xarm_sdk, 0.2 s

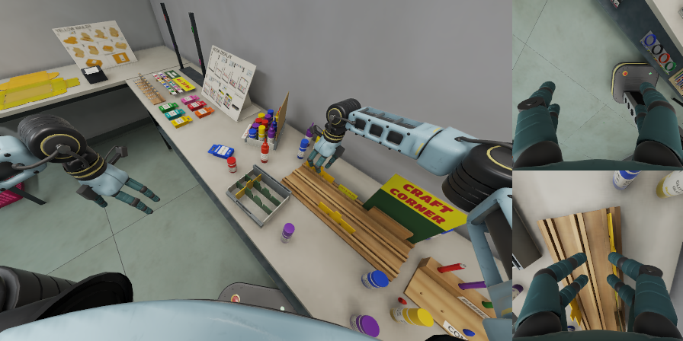R 581 -164 103, -1 0 -100, 64 -76 -1, 28, tips 19 -22 131, 19 22 131, -19 22 131, -19 -22 131. L 299 388 181, 0 0 -100, 0 -100 0, 112, tips 19 66 131, 19 -66 131, -19 -66 131, -19 66 131. Base. Camera 128 13 597, 62 9 -78, 15 -99 0
right.set_servo_cartesian([580.7, -164.4, 103.2, -179.7, 0.2, 40.1])
right.set_gripper_position(216)
right.move_thumb(18.6, -22.3, 131.0)
right.move_index(18.6, 22.2, 131.4)
right.move_middle(-18.6, 21.6, 131.3)
right.move_ring(-18.6, -22.2, 130.8)
left.set_servo_cartesian([298.8, 388.3, 180.6, 179.9, 0.1, 0.0])
left.set_gripper_position(850)
left.move_thumb(18.6, 66.1, 131.0)
left.move_index(18.6, -66.1, 131.0)
left.move_middle(-18.6, -66.1, 131.0)
left.move_ring(-18.6, 66.1, 131.0)
base.move(0.0, 0.0, 0.0)

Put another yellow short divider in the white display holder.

right.set_servo_cartesian([592.8, -195.6, 95.0, -179.9, -0.2, 48.4])
right.set_gripper_position(219)
right.move_thumb(18.6, -22.6, 130.9)
right.move_index(18.6, 22.8, 131.3)
right.move_middle(-18.6, 21.3, 131.5)
right.move_ring(-18.6, -22.3, 130.8)
left.set_servo_cartesian([298.8, 388.2, 180.6, 179.9, 0.1, 0.0])
base.move(0.1, 0.1, 0.0)
